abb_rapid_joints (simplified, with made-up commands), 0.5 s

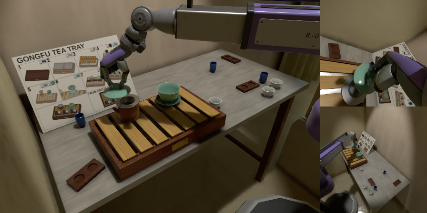R joints -31 91 154 16 -56 -27, 653 423 208, 0 0 -100, 61 79 1, 16, tips 15 31 122, 24 62 123, 6 62 123, -8 29 64, -17 31 56. Torso joints 683. Base. Camera 55 735 575, 62 -53 -58, -66 -75 -3
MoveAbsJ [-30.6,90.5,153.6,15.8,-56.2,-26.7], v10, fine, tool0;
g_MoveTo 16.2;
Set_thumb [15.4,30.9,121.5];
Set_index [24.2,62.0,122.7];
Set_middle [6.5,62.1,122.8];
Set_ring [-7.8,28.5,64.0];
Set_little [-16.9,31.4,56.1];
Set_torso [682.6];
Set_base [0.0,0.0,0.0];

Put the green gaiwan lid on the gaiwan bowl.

MoveAbsJ [-21.1,90.5,72.9,21.3,-59.5,-37.2], v800, fine, tool0;
g_MoveTo 1.5;
Set_thumb [18.4,44.9,116.5];
Set_index [22.2,54.0,120.7];
Set_middle [6.1,55.2,120.3];
Set_ring [-8.0,28.6,62.5];
Set_little [-16.4,31.4,56.8];
